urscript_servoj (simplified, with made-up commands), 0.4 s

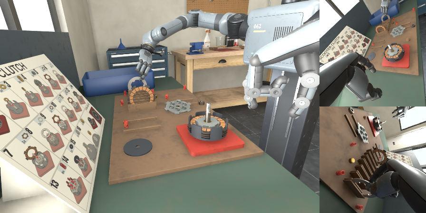R joints 66 97 -72 113 118 -32 -72, 596 -323 105, 51 -10 -86, 20 98 0, 0, tips 25 42 123, 24 55 123, 6 35 76, -12 33 68. L joints 42 84 -24 96 113 -75 -37, 572 355 186, 0 0 -100, -53 85 0, 28, tips 17 -16 123, 26 -77 125, 6 -44 75, -13 -40 67. Torso joints 580. Base. Camera 849 541 310, -35 -86 -38, -92 40 -6
right: servoj([1.1440, 1.6982, -1.2637, 1.9637, 2.0650, -0.5628, -1.2540])
right: rq_move(255)
right: set_thumb([0.025, 0.042, 0.123])
right: set_index([0.024, 0.055, 0.123])
right: set_middle([0.006, 0.035, 0.076])
right: set_ring([-0.012, 0.033, 0.068])
left: servoj([0.7243, 1.4685, -0.4238, 1.6757, 1.9763, -1.3088, -0.6472])
left: rq_move(180)
left: set_thumb([0.017, -0.016, 0.123])
left: set_index([0.026, -0.077, 0.125])
left: set_middle([0.006, -0.044, 0.075])
left: set_ring([-0.013, -0.040, 0.067])
set_torso([0.580])
set_base([0.000, 0.000, 0.0000])

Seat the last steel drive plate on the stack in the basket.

right: servoj([1.2036, 1.8327, -1.1901, 2.1447, 2.0045, -0.6286, -1.1111])
right: set_thumb([0.028, 0.061, 0.114])
right: set_index([0.023, 0.040, 0.117])
right: set_ring([-0.013, 0.033, 0.068])
left: servoj([0.7263, 1.4659, -0.4253, 1.6730, 1.9748, -1.3101, -0.6477])
left: set_thumb([0.017, -0.015, 0.123])
left: set_index([0.026, -0.076, 0.125])
left: set_middle([0.006, -0.044, 0.076])
left: set_ring([-0.013, -0.039, 0.067])
set_base([0.000, 0.000, 0.0002])
